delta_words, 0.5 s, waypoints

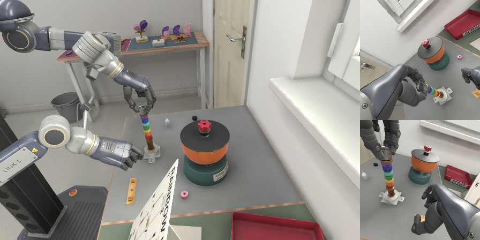R -208 491 490, 6 93 37, 99 -1 -13, 29, tips 16 17 107, 16 78 108, 6 44 74, -10 40 66, -22 39 60. L -159 378 605, 0 100 0, -100 0 -2, 19, tips 16 -30 124, 24 -64 125, 6 -64 125, -10 -40 64, -21 -40 57. Base. Camera 585, -5 58 81, 100 8 0

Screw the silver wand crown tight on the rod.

R right 0 tipaway 0 open 1t500500500i501501501m500500500r500501499l500500500 L left 1 up 1 cw 49 close 15t500481494i498511497m500510496r500500496l500499496 B500500500
